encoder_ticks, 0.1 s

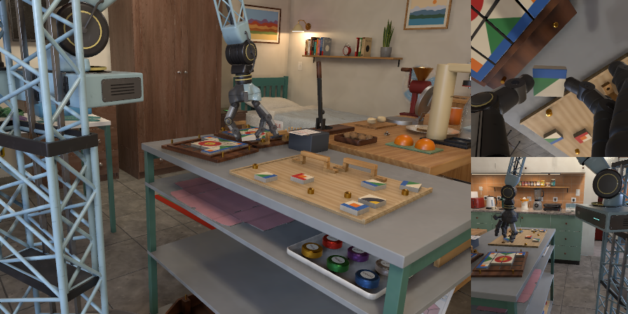R joints 26 37 1 124 -17 14 48, 554 -252 98, 6 -10 -99, 54 -83 12, 45, tips 0 -36 176, 30 94 176, 0 33 178, -30 96 175. Torso joints 658. Camera -655 -899 373, 84 48 -26, 50 -86 3
2348,2464,2063,3458,1852,2212,2596,45,0,-36,176,30,94,176,0,33,178,-30,96,175,658

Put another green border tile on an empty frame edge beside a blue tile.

2282,2461,2058,3482,1827,2177,2583,30,0,-27,174,30,94,176,0,21,175,-30,95,176,658
